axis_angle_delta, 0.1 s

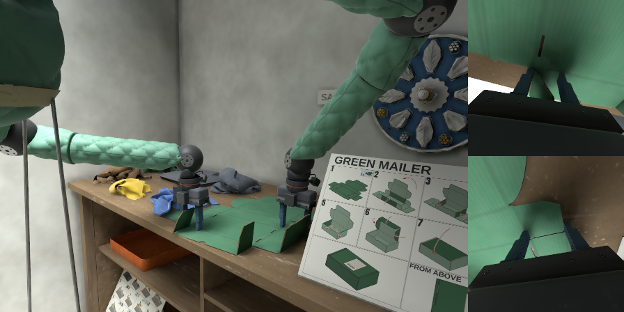R 671 -486 14, 2 4 -100, -43 -90 -5, 69. L 607 -177 14, -2 -5 -100, -38 -92 5, 48. Base. Camera -294 -523 379, 96 23 -15, 23 -97 1

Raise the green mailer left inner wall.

right position: 0.0 -1.4 -0.1; rotation: 0.21 -0.05 0.98 5.3; gripper: 6.6
left position: -2.7 -2.8 -0.2; rotation: -0.36 0.09 0.93 4.3; gripper: 4.4
